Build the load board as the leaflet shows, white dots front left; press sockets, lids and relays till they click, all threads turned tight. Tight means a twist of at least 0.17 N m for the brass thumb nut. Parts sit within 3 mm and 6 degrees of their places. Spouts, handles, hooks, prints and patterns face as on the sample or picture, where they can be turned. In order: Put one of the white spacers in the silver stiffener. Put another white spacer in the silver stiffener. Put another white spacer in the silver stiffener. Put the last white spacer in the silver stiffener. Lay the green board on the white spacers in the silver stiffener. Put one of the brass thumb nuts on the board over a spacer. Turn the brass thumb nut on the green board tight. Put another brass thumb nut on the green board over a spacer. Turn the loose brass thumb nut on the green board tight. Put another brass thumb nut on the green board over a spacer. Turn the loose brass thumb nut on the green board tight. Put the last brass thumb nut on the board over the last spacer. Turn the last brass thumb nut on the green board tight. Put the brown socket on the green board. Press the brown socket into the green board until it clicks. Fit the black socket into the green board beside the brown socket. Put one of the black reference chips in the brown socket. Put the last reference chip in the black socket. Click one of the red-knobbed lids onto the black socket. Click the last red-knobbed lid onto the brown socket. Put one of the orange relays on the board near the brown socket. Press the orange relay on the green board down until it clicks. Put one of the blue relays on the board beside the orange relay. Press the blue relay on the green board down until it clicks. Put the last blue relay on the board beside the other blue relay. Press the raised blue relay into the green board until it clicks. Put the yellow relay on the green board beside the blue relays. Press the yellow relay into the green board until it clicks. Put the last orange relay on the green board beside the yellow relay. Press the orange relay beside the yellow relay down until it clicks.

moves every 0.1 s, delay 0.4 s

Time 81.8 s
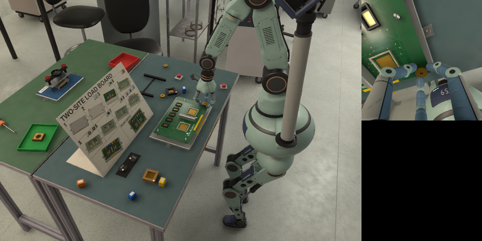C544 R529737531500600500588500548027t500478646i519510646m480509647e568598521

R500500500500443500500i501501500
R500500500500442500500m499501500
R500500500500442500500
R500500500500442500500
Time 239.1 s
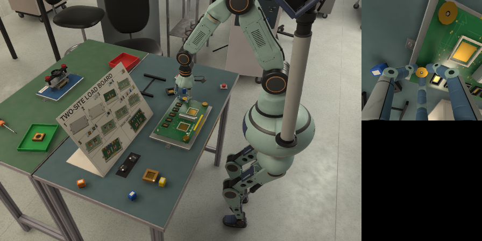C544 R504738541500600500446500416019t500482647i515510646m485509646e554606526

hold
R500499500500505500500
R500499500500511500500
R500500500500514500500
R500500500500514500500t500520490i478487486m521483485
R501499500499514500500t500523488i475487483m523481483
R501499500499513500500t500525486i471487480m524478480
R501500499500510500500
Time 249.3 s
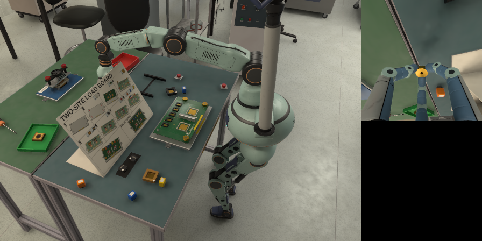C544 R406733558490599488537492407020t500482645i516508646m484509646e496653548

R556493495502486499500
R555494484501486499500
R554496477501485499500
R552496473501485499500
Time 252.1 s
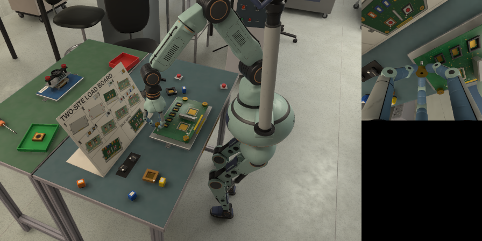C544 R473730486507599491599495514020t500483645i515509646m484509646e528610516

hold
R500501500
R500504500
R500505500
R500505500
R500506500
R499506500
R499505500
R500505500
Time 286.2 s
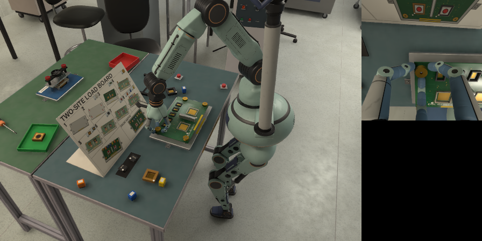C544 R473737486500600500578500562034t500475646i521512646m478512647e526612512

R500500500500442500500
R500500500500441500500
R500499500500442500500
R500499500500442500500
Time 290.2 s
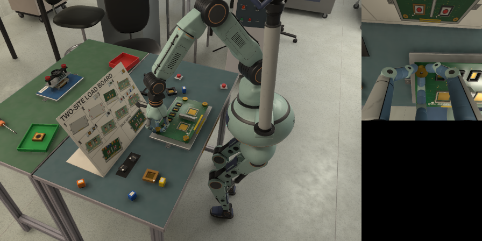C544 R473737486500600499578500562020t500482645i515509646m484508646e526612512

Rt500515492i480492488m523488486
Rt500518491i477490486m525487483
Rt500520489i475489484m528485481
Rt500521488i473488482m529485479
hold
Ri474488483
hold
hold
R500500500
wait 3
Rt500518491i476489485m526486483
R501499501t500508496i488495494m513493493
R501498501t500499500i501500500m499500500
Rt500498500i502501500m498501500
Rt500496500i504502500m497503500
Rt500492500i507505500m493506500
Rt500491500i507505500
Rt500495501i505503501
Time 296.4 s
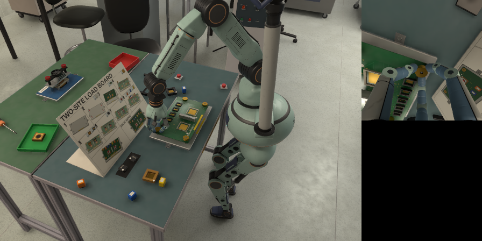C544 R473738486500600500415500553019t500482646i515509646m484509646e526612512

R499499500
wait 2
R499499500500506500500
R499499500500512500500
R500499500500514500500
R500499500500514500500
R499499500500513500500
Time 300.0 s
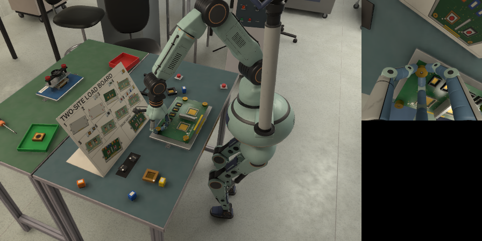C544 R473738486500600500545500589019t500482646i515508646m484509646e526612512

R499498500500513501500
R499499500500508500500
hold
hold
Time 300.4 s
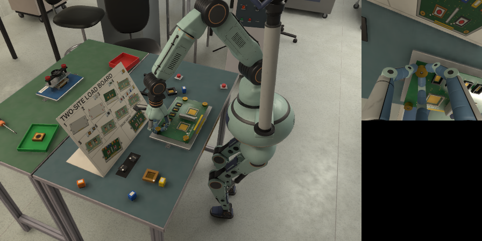C544 R473738486500600500563500578019t500482646i515508646m484509646e526612512

R499498500t500517492i478486486m521489487
Rt500506497i492495496m508496496
Rt500499500i501500500m499500500
Rt500497500i503501500m497501500
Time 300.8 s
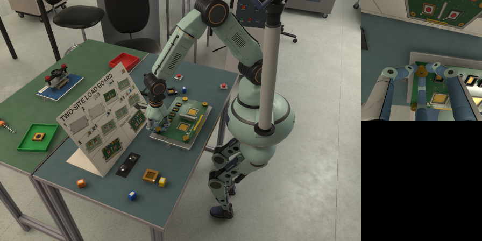C544 R473737486500600500570500571020t500482646i515509647m484510646e526612512

Rt500495500i504502500m496502500
Rt500490500i509505499m493504499
Rt500492501i507505500m493504500
Rt500495500i505503500m496502500
Rt500499500
hold
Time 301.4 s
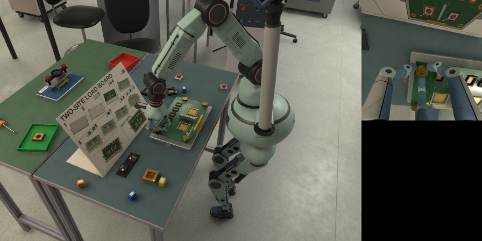C544 R472737486500600500570500571031t500476646i520511647m480512646e526612512

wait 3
R500499500
hold
R500500500
hold
hold
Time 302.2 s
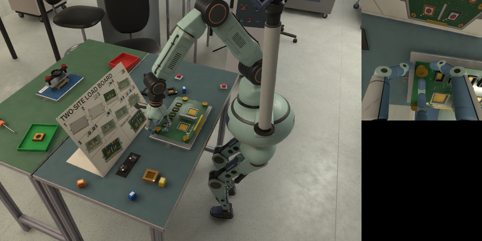C544 R472737486500600500570500572041t500472646i524514647m476514646e526612512

hold
hold
R500501500
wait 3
R500500500500496500500
R500500500500491500500
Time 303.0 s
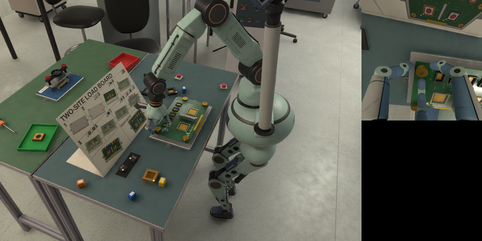C544 R472737486500600500570500572041t500472646i524514647m476514646e526612512

R500500500500484500500
R500500500500477500500
R500500500500469500500
R500500500500462500500
R500500500500460500500
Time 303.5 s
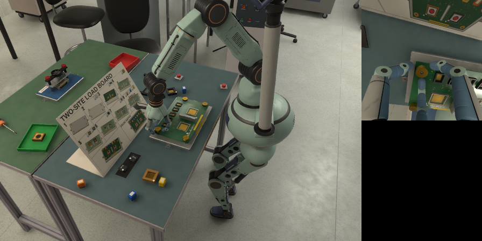C544 R472737486500600500563500578041t500472646i524514647m476514646e526612512

R500500501500459500500
R500500501500458499500
R500500500500459499500
R500500500499459500500
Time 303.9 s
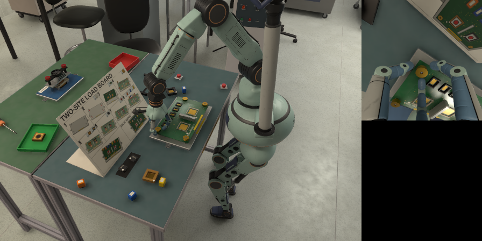C544 R472737486500600500517500598041t500472646i525514647m475514646e526612512

R501500500499460500500
R501500500500466500500
R500500500500472500500
R500500500500481500500
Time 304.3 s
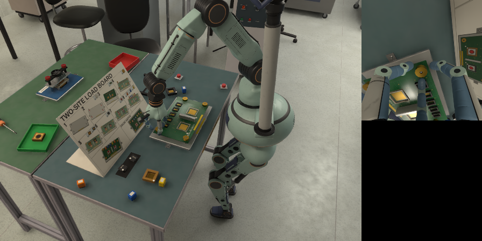C544 R472737486500600500456500590041t500472646i525514647m476514646e526612512

R500500500500489500500t500505500i495498500m504498500
R500500500500495500500
Rt500505500i495498500
Rt500505500i495497500m504498500
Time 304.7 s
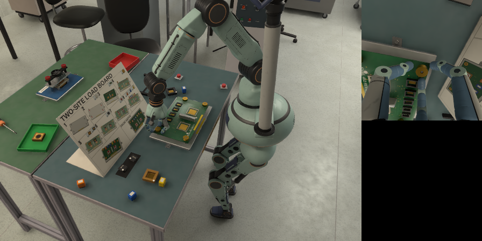C544 R473737486500600499419500559040t500472646i525514647m476514646e526612512

R500500500500500500500t500505500i496497500
Rt500505500i496497500m504498500
Rt500505500i495497500m504498500
Rt500499500i500500499
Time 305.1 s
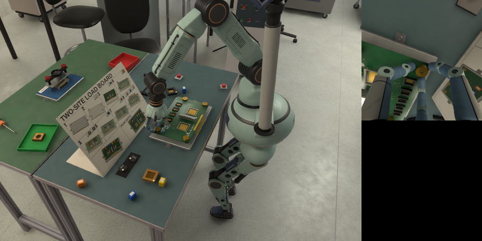C544 R473737486500600499415500553031t500477646i520512647m479512646e526612512

Ri500500499m504498500
Rt500506497i492495496m506497497
Rt500516493i481488490m516491491
Rt500519491i477486486m520488487
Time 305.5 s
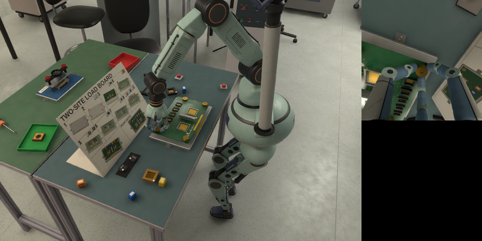C544 R473737486500600499415500553023t500481647i517510648m483510647e526612512

Ri478487487
Rt500517492
hold
Rm518488489
hold
R500500500500501500500
R500500500500506500500
R500500500500511500500
R500500500500513500500
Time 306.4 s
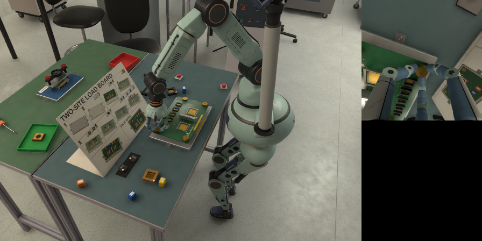C544 R473737486500600499415500553019t500482646i515510646m485509646e526612512

R500500500500514500500
R500500500500514500500
R500500500500514500500
R500500500500513500500
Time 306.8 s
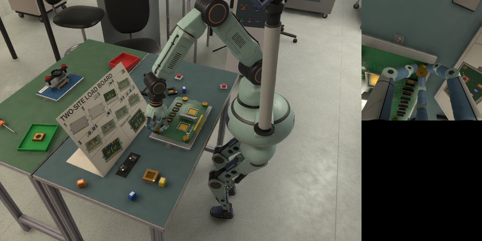C544 R473737486500600499422500562019t500482646i515510646m485509646e526612512

R500500500500513500500
R500500500500514500500
R500500500500514500500
R500500500500513500500i480486488m518489489
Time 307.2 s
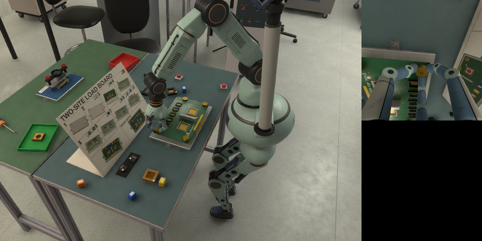C544 R473737486500600499437501577019t500482646i515510646m485509646e526612512

R500500500500513500500
R500500500500514500500
R500500500500514500500
R500500500500513500500
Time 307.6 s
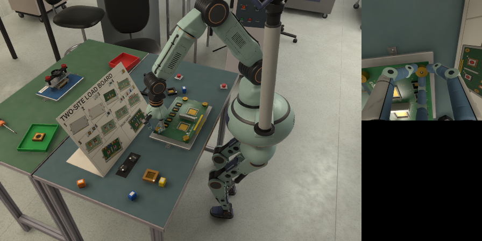C544 R473737486500600499454501589019t500482646i515510646m485509646e526612513

R500500500500513500500
R500500500500513500500
R500500500500514500500
R500500500500514500500
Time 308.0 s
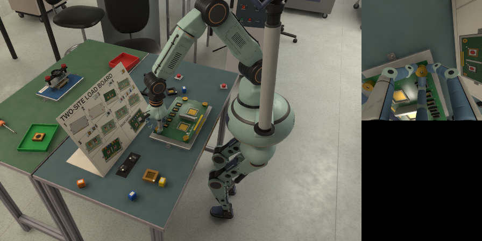C544 R473737486500600499474501597019t500482646i515510646m485509646e526612513

R499500500500513500500
R499500500500513500500
R500500500500514500500
R500500500500513500500t499520490i478484485m520487487
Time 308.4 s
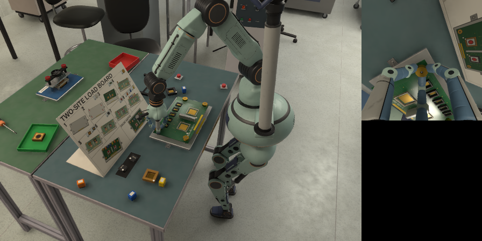C544 R473737486500600499495501600019t500482646i515510646m485509646e526612513

R499500500501513500500t499519491i479485486m519488488
R499500500501514500500t499518491i480486487m518489489
R500500500500514500500i479485486m519488488
R500500500500513500500t499521489i476483483m522486486
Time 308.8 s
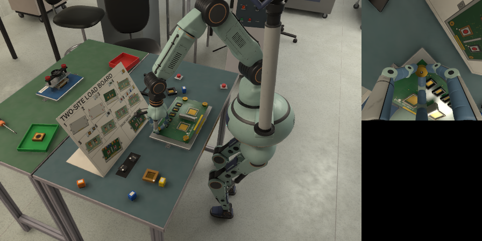C544 R473737486500600499515501599019t500482646i515510646m485509646e526612513

R499500500500513500500t499520490i478484485m520487487
R499500500500514500500t499518491i480485487m517489489
R499499500500514500500t499519491i479485486m519488489
R499500500500513500500t499521489i476483483m522486486
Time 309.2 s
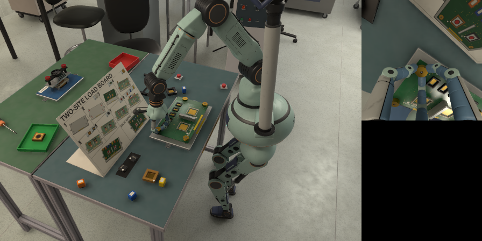C544 R473737486500600500535500594019t500482646i514510646m485509646e526612512

R500500500500513500500t499523487i474482480m524485483
R500499500500514500500t499524487i473481480m526484482
R499500500500513500500t499521488i476482482m522486485
R499500500500508500500t499517491i481485487m517488489
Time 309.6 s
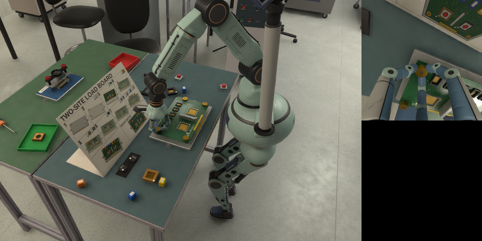C544 R473737486500600500554500584019t500482646i514510646m485509646e526612512

Rt499518491i479484486m518487488
Rt499520489i476483483m521486486
Rt499523487i474481480m524484483
Rt499518491i479485486m520487488
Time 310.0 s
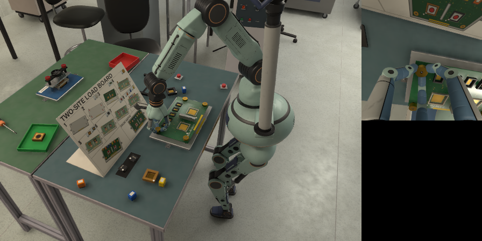C544 R473737486500600500569500572019t500483646i514510646m485509646e526612512

Rt500506497i492494496m507495496
R500499500t500499500i501500500m499501500
Rt500497500i503501500m497502500
Rt500495500i504502500m496502500
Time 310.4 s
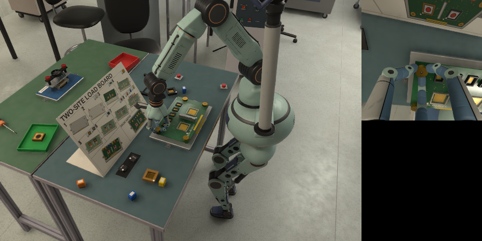C544 R473737486500600500570500571020t500482646i514510646m485509646e526612512

Rt500490500i509504500m492505500
Rt500492500m493504500
Ri506502500m495502500
Rt500499500
hold
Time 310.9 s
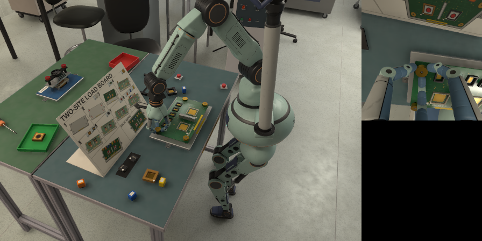C544 R473737486500600500570500572030t500476646i519512647m480512646e526612512

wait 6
R500500500500496500500
R500500500500491500500
R500500500500484500500
R499500500500476500500
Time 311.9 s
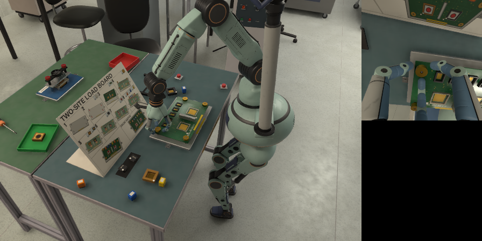C544 R473737486500600500570500572041t500471647i525514647m476514646e526612512

R499500500500468500500
R500500501500463500500
R500500501500460500500
R500500500500459500500
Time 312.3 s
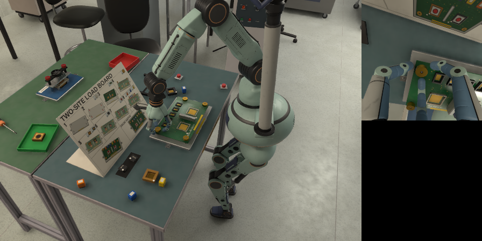C544 R473737486500600500551500586041t500471647i525514647m476514646e526612512

R500500499500459499500
R500500500500458499500
R500500500500460500500
R500500500499461500500
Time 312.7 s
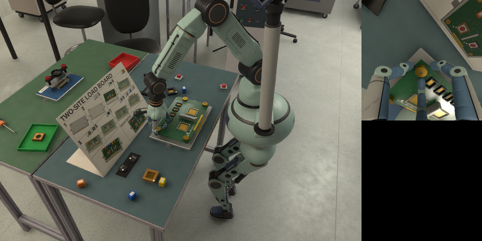C544 R472737486500600500501500600041t500471647i525514647m476514646e526612512

R500500500499465500500
R500501500500473500500
R500501500500481500500
R500500500500488500500t500505500i495497500m504498500
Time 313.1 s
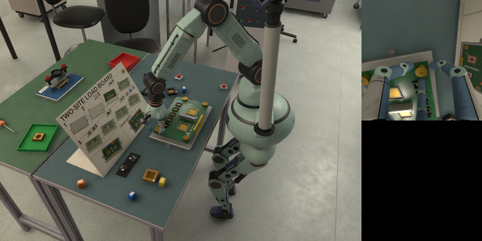C544 R472737486500600500442501582041t500471647i525514647m476514646e526612512

hold
Rt500505500
R500500500500500500500t500505500i495497500m504498500
Rt500505500i495497500m504498500
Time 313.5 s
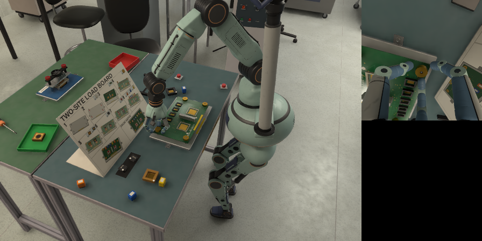C544 R472737486501600499417501555041t500472647i525514647m476514646e526612512

Rt500505500
Rt500501500i495497500m504498500
Rt500499499i499499499m504498500
Rm504498500
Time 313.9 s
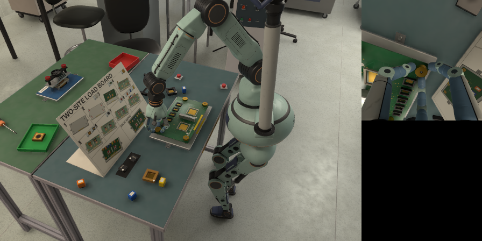C544 R472737486500600499415501553028t500478647i519511647m480511646e526612512

Rt500505498i493496497m504498498
Rt500514495i483490491m514492492
Rt500519492i476487486m520489487
hold
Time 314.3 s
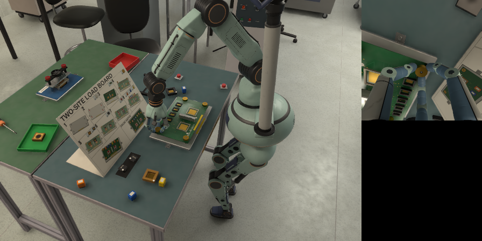C544 R472737486500600499415501553024t500478646i517510647m484509647e526612512

Ri478488487m519489488
hold
Rt500517492i477487486m521488487
Rt500519490i474486483m523486484
R500500500500501500500t500522488i470484479m527484481
R500500500500506500500
R500499501500511500500t500520490i473487483m524486484
R500499501500513500500t500516492i478490487m519489488
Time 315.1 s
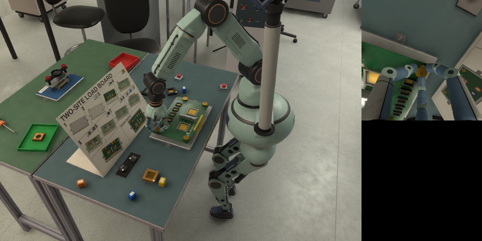C544 R472737486501600499415501553020t500482646i515508646m485509646e526612512

R500500501500513500500t500517492i477489486m520488487
R500500501500514500500t500519490i474488483m523486484
R500499500500514500500t500521489i471486481m526485483
R500499500501514500500t500523487i470486479m527485481
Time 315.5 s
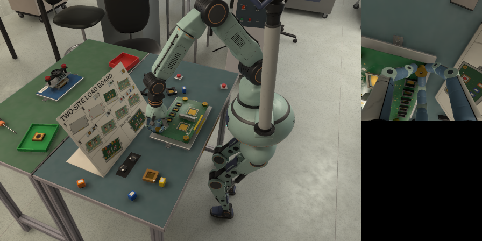C544 R472737486501600499423501564019t500482646i515508646m485509646e526612512

R500500500501514500500t500520490i473488483m524486484
R500500500500514500500t500516492i478491487m519489488
R500499501500514500500
R500499501500513500500
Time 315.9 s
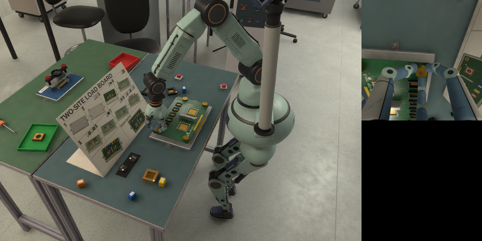C544 R472737486501600499438501579019t500482646i515508646m485509646e526612512

R500500500500513500500t500517492i476490486m520488487
R500500500500514500500t500519490i473488483m523486485
R500499500500514500500t500521488i471487480m525484482
R500499500500514500500t500522488i470487479m526483481
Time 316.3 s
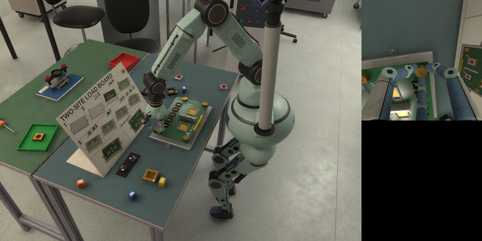C544 R472737486501600500456501590020t500482646i515508646m485509646e526612512

R500500500500514500500m525482481
R500499500500514500500i470487479
R500499500500514500500i472485481m524481482
R500499500500513500500i474483481
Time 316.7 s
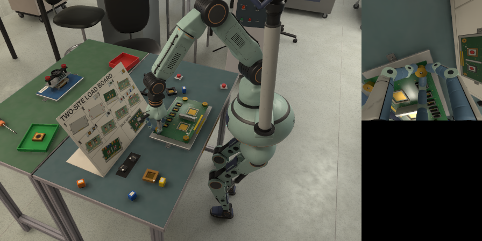C544 R472737486501600499476501597019t500482646i515508646m486511646e526612512

R500499500500513500500
R500499500500510500500
R500499500500507500500i474483481m522480482
R500499499500505500500
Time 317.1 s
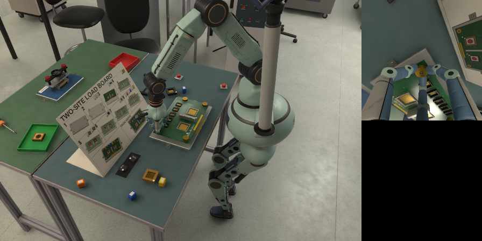C544 R473737486501600499496501600018t500482646i512511646m487511646e526612512

R499499499500505500500
R499499500500505500500
R500499500500505500500
R500499499500505500500t499523487i474482481m521479482
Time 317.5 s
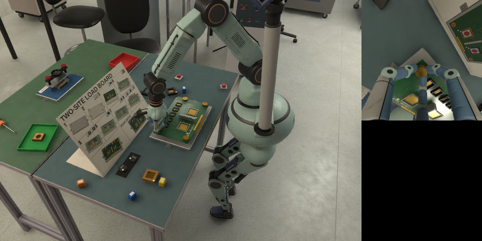C544 R473737486501600499508501600018t500482646i512511646m487511645e526612513

R499499499500505500500
R499499499500505500500
R499499499500505500500
R499499499500505500500
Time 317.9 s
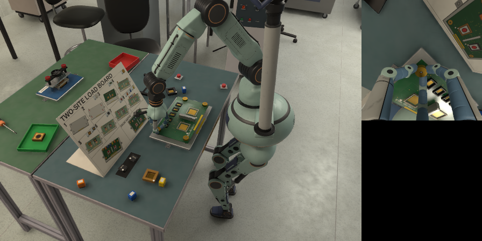C544 R473737486501600499515501599018t500482646i513510646m487511645e526612513

R499499499500505500500i474483481m521478482
R499499499500505500500
R499499499500505500500
R499499499500505500500
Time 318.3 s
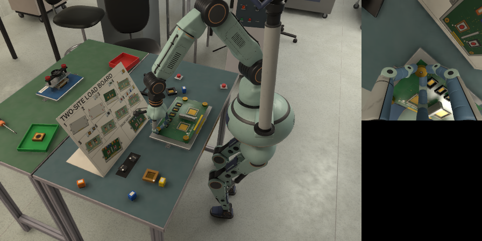C544 R473737486501600499522501598018t500482646i513510646m487511645e526612513

R499499499500505500500i475483482m520477482
R499499499500505500500
R499499499500505500500
R500500500500500500500
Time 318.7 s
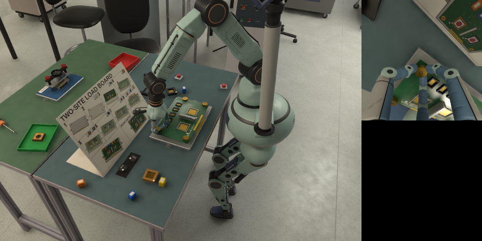C544 R473737486501600499528501596018t500482646i513510646m488511645e526612513

Ri475484483m519476482
hold
hold
hold
